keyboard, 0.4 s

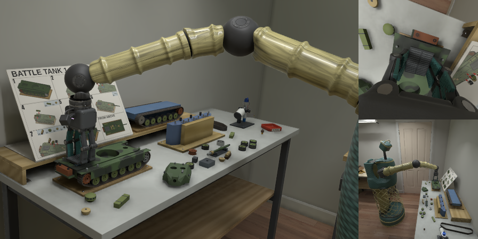R -271 413 1030, 0 100 1, -79 0 61, 53. Camera 512, 2 26 96, 100 -7 0

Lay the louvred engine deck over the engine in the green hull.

> f7 x2
